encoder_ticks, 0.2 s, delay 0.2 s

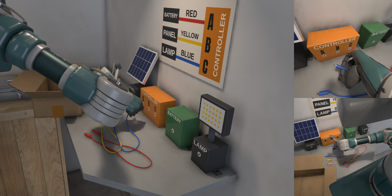R joints 53 41 -86 114 -163 76 -43, 519 -47 960, 26 47 -84, 72 -67 -15, 1, tips 18 35 106, 21 56 108, 6 45 62, -10 44 55, -22 42 50. Torso joints 843. Base. Camera 88 -869 1410, 48 79 -38, 86 -51 3
2653,2515,1075,3344,189,2915,1558,1,18,35,106,21,56,108,6,45,62,-10,44,55,-22,42,50,843,0,0,2048

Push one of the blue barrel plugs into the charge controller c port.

2636,2463,1129,3322,244,3127,1753,0,21,51,96,22,39,97,6,45,63,-10,44,55,-21,41,50,843,0,0,2048
